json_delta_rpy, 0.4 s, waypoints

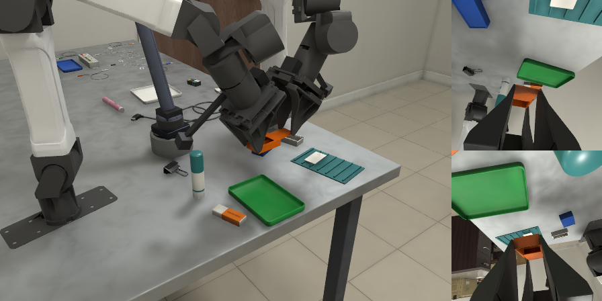R 252 5 100, 4 56 -82, -99 10 2, 35. L 260 108 104, -6 -59 -80, 100 -6 -3, 31. Camera 684 -465 440, -64 60 -48, 69 72 -2

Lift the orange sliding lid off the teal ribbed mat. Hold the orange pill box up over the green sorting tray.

{"right": {"position": {"x": -1.6, "y": -3.8, "z": -1.7}, "rotation": {"roll": -0.9, "pitch": 0.3, "yaw": -0.1}, "grip": 0.32}, "left": {"position": {"x": -1.4, "y": -4.4, "z": -2.1}, "rotation": {"roll": 0.3, "pitch": 0.7, "yaw": -0.1}, "grip": 0.28}}
